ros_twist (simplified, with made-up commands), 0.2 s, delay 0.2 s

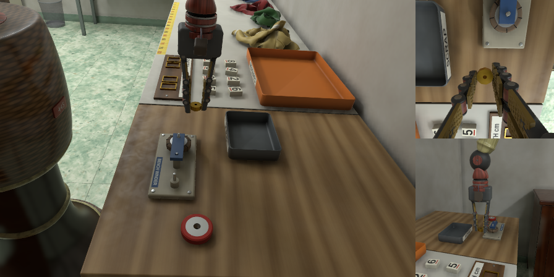R 522 40 841, -1 0 -100, -99 -13 1, 26. Camera 561 -575 1204, 0 79 -61, 100 5 6

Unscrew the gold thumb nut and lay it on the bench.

twist: {linear: {x: 0.004, y: 0.011, z: -0.110}, angular: {x: -0.02, y: 0.03, z: -0.85}}
gripper: {position: 0.020}
